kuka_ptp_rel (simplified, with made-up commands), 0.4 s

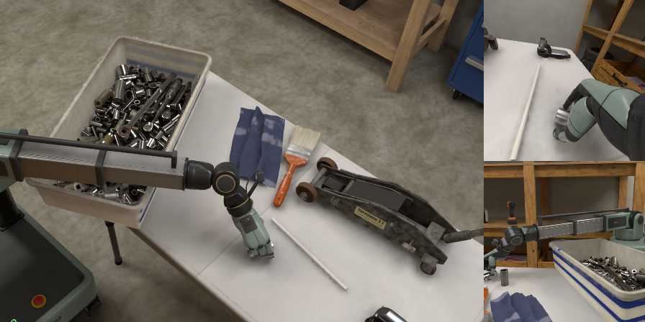R joints -37 87 178 178 -32 -58 84, 787 477 757, 17 30 -94, 87 -50 0, 29, tips 15 17 124, 15 77 125, 6 43 74, -10 40 66. Torso joints 474. Camera 1197 -208 2061, -38 51 -77, 76 65 5

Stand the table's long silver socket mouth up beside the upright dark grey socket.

GRIP(19.4)
SET_thumb({thumb_x 0.0, thumb_y 5.6, thumb_z 0.1})
SET_index({index_x 0.0, index_y -7.7, index_z 0.3})
